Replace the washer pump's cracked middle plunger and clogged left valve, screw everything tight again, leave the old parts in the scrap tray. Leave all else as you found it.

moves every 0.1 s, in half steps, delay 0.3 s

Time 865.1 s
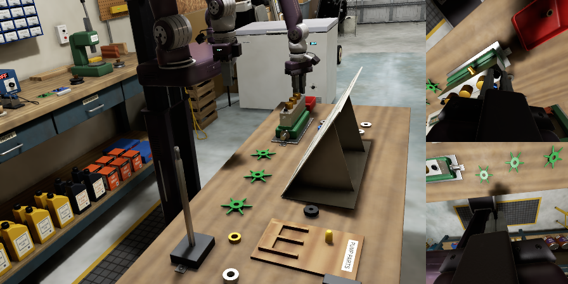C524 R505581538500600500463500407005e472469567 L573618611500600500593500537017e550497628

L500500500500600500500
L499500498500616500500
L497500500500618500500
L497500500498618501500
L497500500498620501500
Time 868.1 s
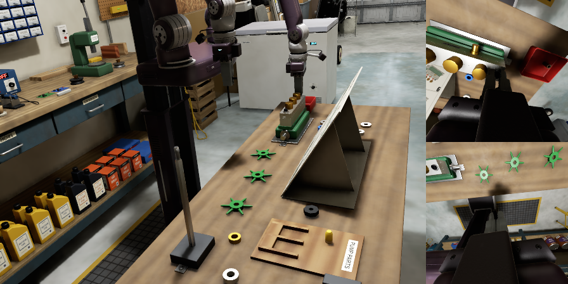C524 R505581538500600500463500407005e472469567 L573619611499600500531500595012e551497627

L500498503500400500500
L497498503500384500500
L497498503500380500500
L498498501500380500500
L498498501500382500500
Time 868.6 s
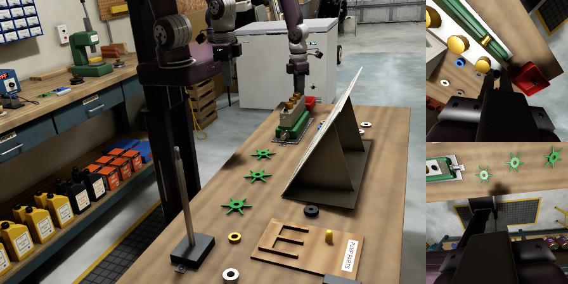C524 R505581538500600500463500407005e472469567 L573619611500600500475500597017e551497627

L498498501500382500500
L498498501500382500500
L498498501500382500500
L498498501500382500500
L498498501500382500500
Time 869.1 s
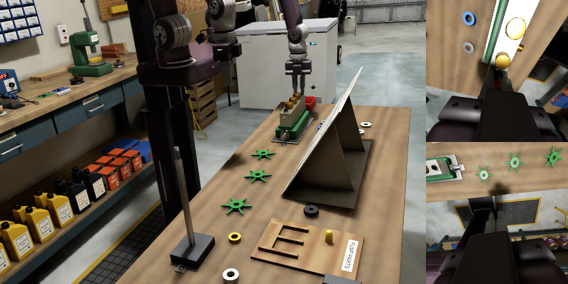C524 R505581538500600500463500407005e472469567 L573619611500600500402500521017e551497627

L498498501500382500500
L498498501500382500500
L498500501500382500500
L498500501500382500500
L498498501500382500500
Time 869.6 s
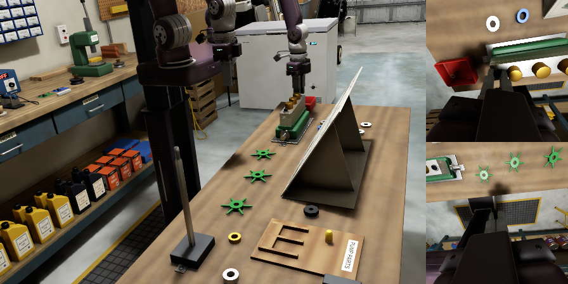C524 R505581538500600500463500407005e472469567 L573619611500600500437500422017e551497627

L498498501499382498500
L498498501499380498500
L498498501498382501500
L498498501498382501500
L498498501500382500500
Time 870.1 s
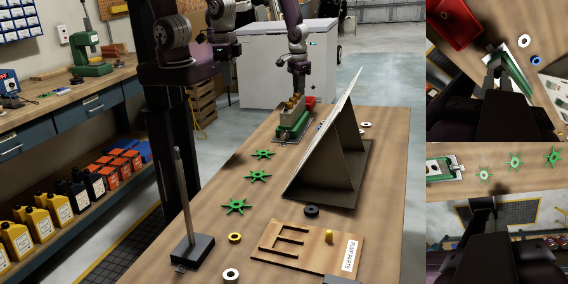C524 R505581538500600500463500407005e472469567 L573619611500600500540500409017e551497627

L498498501502382499500
L498498501499380498500
L498498501499388498500
L498498501500430500500
hold
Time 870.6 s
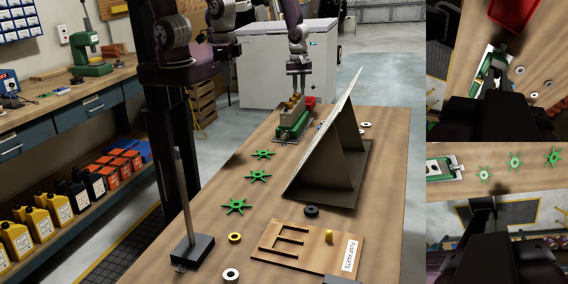C524 R505581538500600500463500407005e472469567 L573619611500600500600500495017e551497627

hold
hold
L498500501500514500483
L497500500500532500500
L497500500500568500500
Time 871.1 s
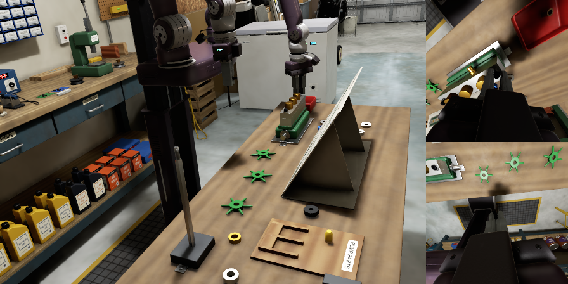C524 R505581538500600500463500407005e472469567 L573619611500600500593500536017e551497627

L498498501500600500500
L498498501500614500500
L498498501500616500500
L498498501500618500500
L498498501500618500500
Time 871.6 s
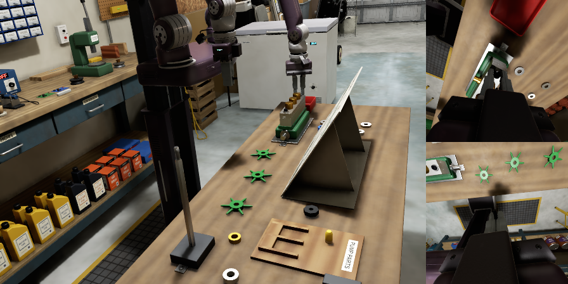C524 R505581538500600500463500407005e472469567 L573619611500600500598500479012e551497627

L498498501500620500500
L498498501500620500500
L498498501500618500500
L498498501500618500500
L498498501500618500500
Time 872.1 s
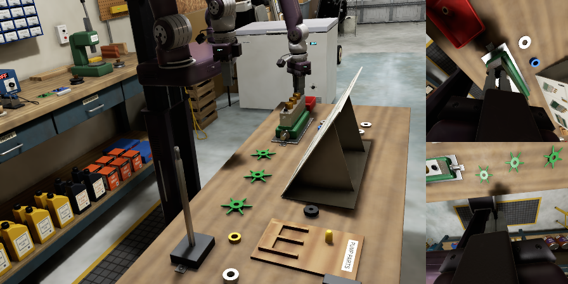C524 R505581538500600500463500407005e472469567 L573619611500600500526500403012e551497627

L498498501500618500500
L497498503500618500500
L497498503500618500500
L498498501500620500500
L498498501500618500500
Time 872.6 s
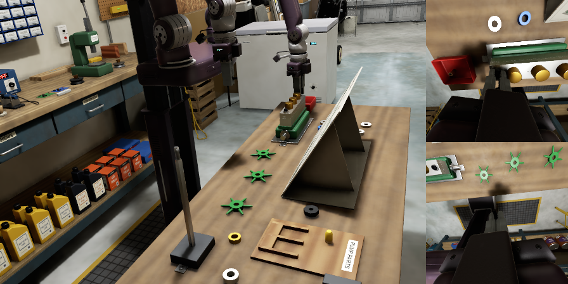C524 R505581538500600500463500407005e472469567 L573619611500600500426500433012e551497627

L498498501500618500500
L498498501500618500500
L498498501500620500500
L498498501500618500500
L498498501500618500500
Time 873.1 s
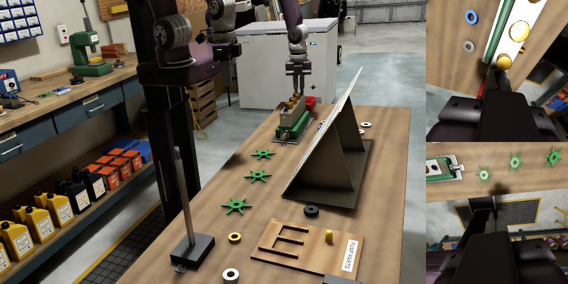C524 R505581538500600500463500407005e472469567 L573619611500600500407500536012e551497627

L498498501500618500500
L498498501500620500500
L498498501499612498500
L498498501500480500500
hold
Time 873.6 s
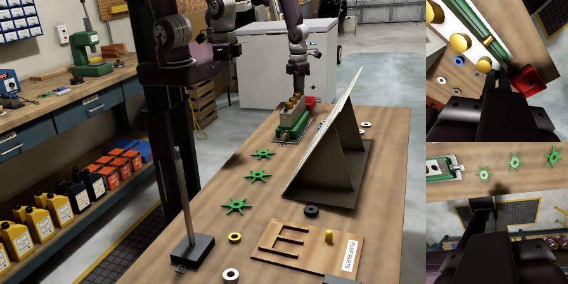C524 R505581538500600500463500407005e472469567 L573619611500600500489500599012e551497627

hold
hold
hold
L498500501500500500510
L498500501500500500506
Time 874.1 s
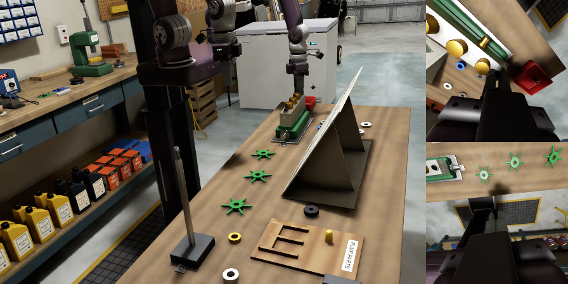C524 R505581538500600500463500407005e472469567 L573619611499600500492500600011e551497627

hold
hold
L498496501
L498482501
L497468500
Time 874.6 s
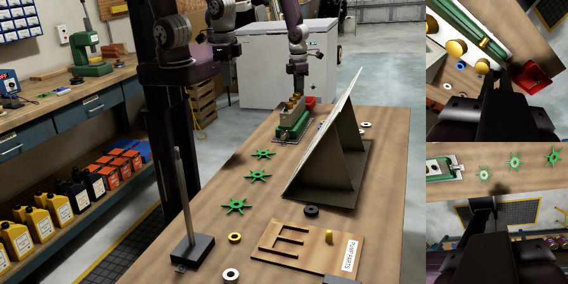C524 R505581539500600500463500407005e472469567 L573619611499600500492499600016e551497627

L491462486500512500500
L484462474500524500526
L479472465499528498500
L482484468499524498500
L487492477498518501500
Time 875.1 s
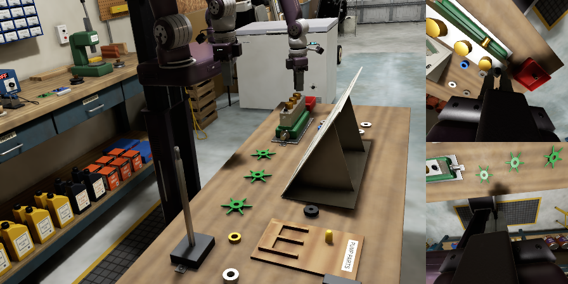C524 R505581539500600500463500407005e472469567 L572613609500600500498500600016e548493628

L493494488498510501500
L496498495
hold
L498498501500500500500
hold
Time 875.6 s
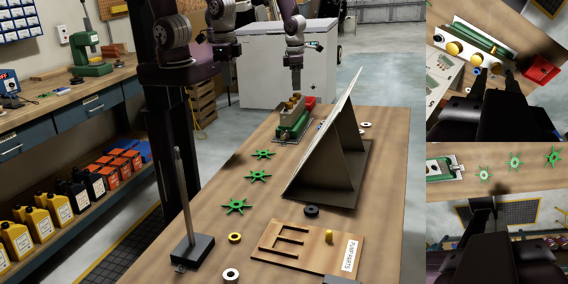C524 R505581538500600500463500407005e472469567 L569610603500600500514500599042e544491625

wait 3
L498514501500500500494
L500528503
L500532503
L500526500
L498518501
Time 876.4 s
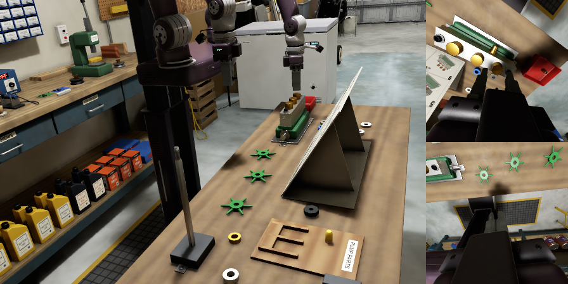C524 R505581538500600500463500407005e472469567 L569611602500600500514500599036e544492625

L498508501
L498502501
L498500501500502500464
hold
hold
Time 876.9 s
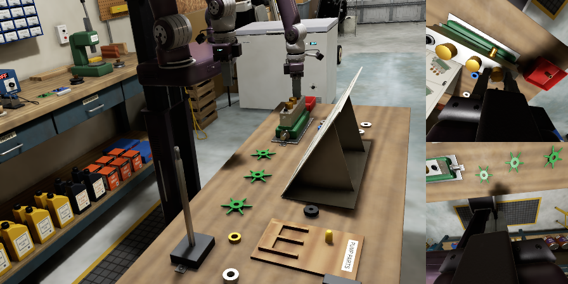C524 R505581538500600500463500407005e472469567 L569617602500600500514500599036e547496623

L498498501
L498498501500498500500
L498498501500486500500
L498498501500468500500
L498498501500432500500
L498498501500398500500
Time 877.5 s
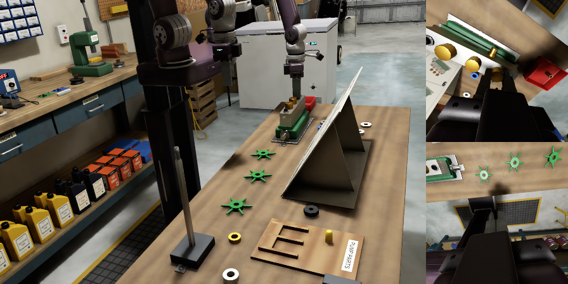C524 R505581538500600500463500407005e472469567 L569617603500600500515500599028e547496623

L498498501500382500500
L498498501500380500500
L498498501500382500500
L498498501500382500500
L498498501500382500500
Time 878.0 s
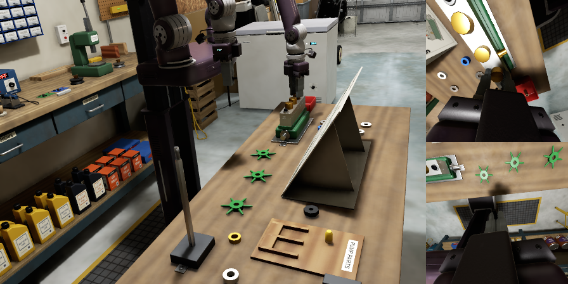C524 R505581538500600500463500407005e472469567 L569617603500600500449500586028e547496623

L498498501500382500500
L498498501500380500500
L498498501500382500500
L498498501500382500500
L498498501500382500500
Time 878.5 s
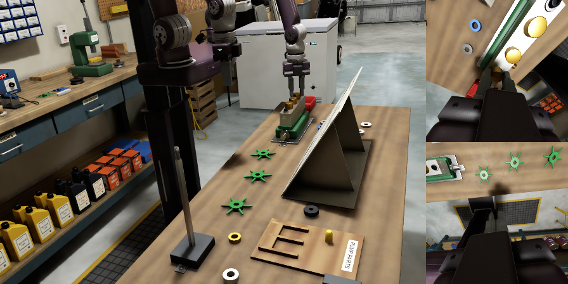C524 R505581538500600500463500407005e472469567 L569617603500600500400500493028e547496623

L498498501500382500500
L498498501500382500500
L498498501500380500500
L498498501500380500500
L498498501500382500500
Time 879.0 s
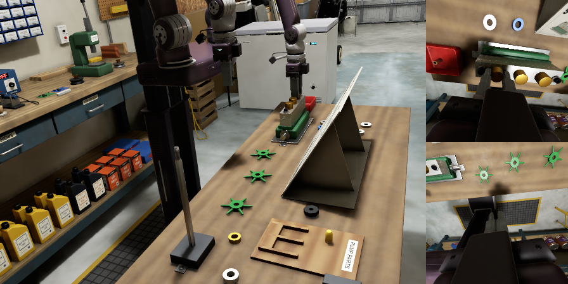C524 R505581538500600500463500407005e472469567 L569617603500600500461500408028e547496623

L498498501500382500500
L498498501500382500500
L498498501500382500500
L498498501500382500500
L498498501500380500500
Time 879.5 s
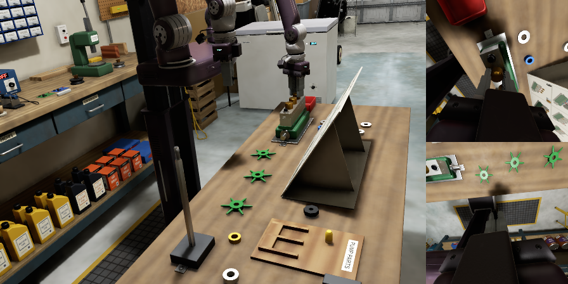C524 R505581538500600500463500407005e472469567 L569617603500600500564500424028e547496623

L498498501500380500500
L498498501500392500500
L498498501500430500500
hold
hold
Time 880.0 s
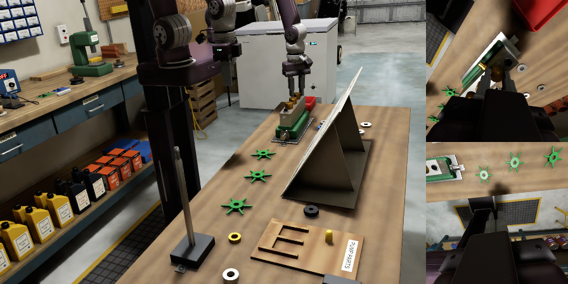C524 R505581538500600500463500407005e472469567 L569617603500600500597500523028e547496623

hold
L498498501500514500510
L498498501500532500508
L498498501498566501500
L498498501498600501500
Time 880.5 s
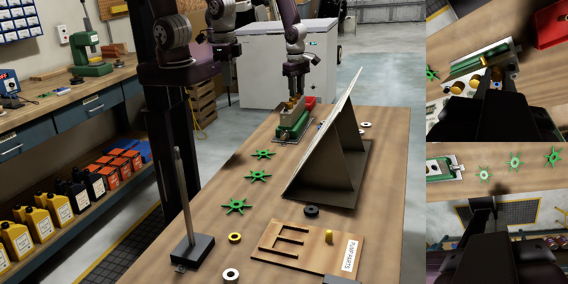C524 R505581538500600500463500407005e472469567 L569617603500600500586500551028e547496623

L498498501499616498500
L498498501499620498500
L498498501500618500500
L498498501500618500500
L498500501500618500500
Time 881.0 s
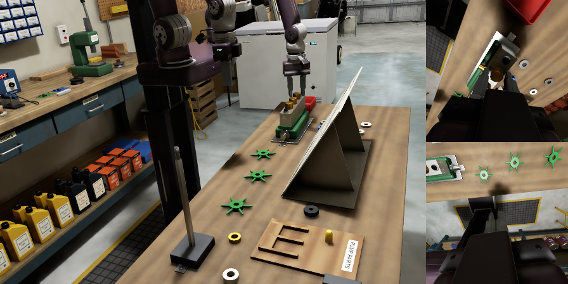C524 R505581538500600500463500407005e472469567 L569617602500600500599500485036e547496623

L500500503500618500500
L500498503500618500500
L498498501500618500500
L497498503500618500500
L497498503500618500500
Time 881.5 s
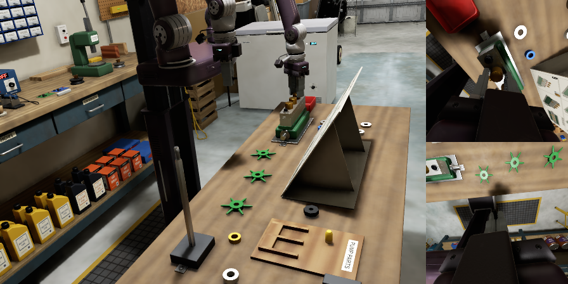C524 R505581538500600500463500407005e472469567 L569617602500600500531500405036e547496623

L498498501500618500500
L498498501500618500500
L498500501500618500500
L498500501499618498500
L498498501499618498500
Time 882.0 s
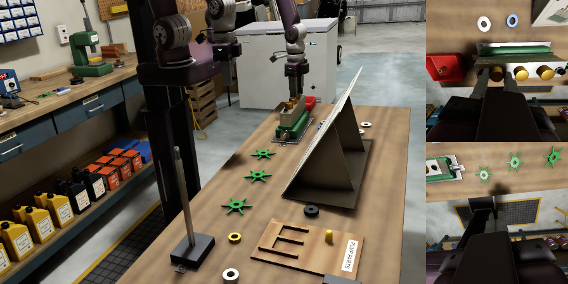C524 R505581538500600500463500407005e472469567 L569617603500600500430500429036e547496623

L500498503500618500500
L500498503502618499500
L498498501499618498500
L498498501500618500500
L498498501500618500500
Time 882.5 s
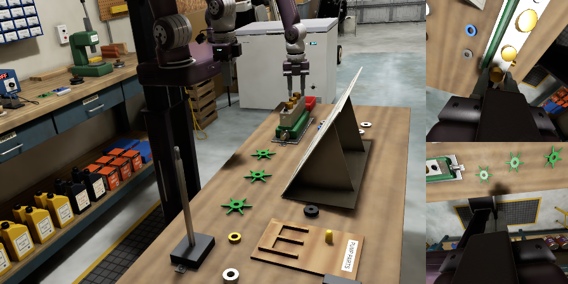C524 R505581538500600500463500407005e472469567 L569617603500600500405500531036e547496623

L498498501500618500500
L498498501499610498500
L498500501499570498500
L498500501500526500500
L498498501
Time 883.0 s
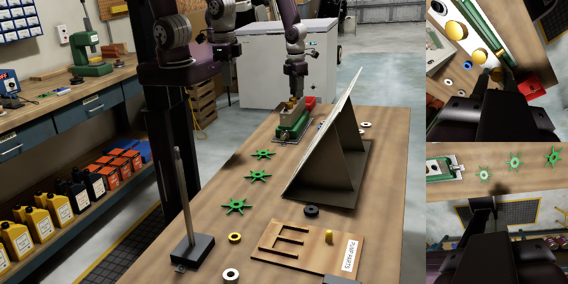C524 R505581538500600500463500407005e472469567 L569617602500600500483500599036e547496623

hold
L500498503500496500464
L500498503500486500500
L498498501499468498500
L498498501500432500500
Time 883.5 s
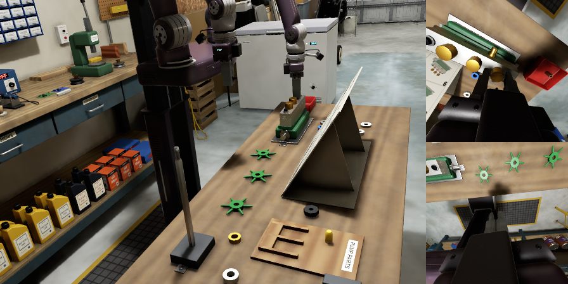C524 R505581538500600500463500407005e472469567 L569617602500600500515500599036e547496623

L498498501500400500500
L498498501500386500500
L498498501500382500500
L498498501500382500500
L498498501500380500500
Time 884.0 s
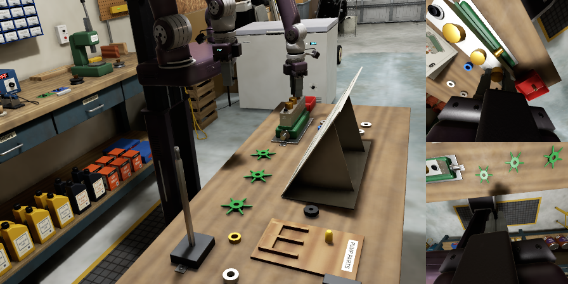C524 R505581538500600500463500407005e472469567 L569617603500600500468500595028e546496623

L498498501500380500500
L498498501500382500500
L498498501500384500500
L498498501500382500500
L498498501500380500500
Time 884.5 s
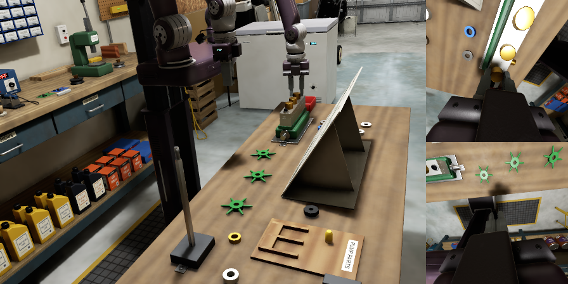C524 R505581538500600500463500407005e472469567 L569617603500600500401500514028e546496623

L498498501500382500500
L498498501500382500500
L498498501500382500500
L498498501500382500500
L498498501500380500500
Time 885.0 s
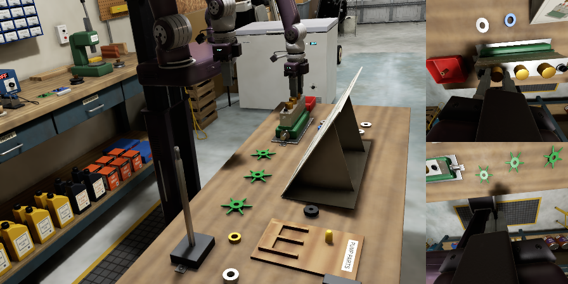C524 R505581538500600500463500407005e472469567 L569617603500600500442500418028e546496623

L498498501500380500500
L498498501500382500500
L498498501500382500500
L498498501500380500500
L498498501500382500500
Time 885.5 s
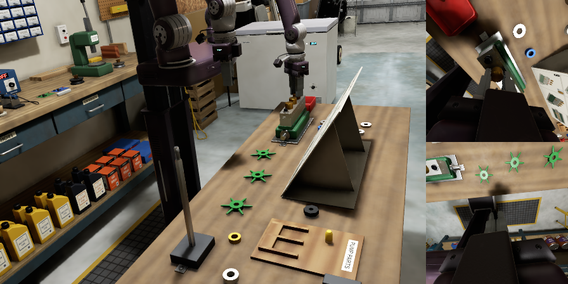C524 R505581538500600500463500407005e472469567 L569617603500600500547500412028e546496623

L498498501500382500500
L498498501500382500500
L498498501500390500500
L498498501500430500500
L498498501500474500500
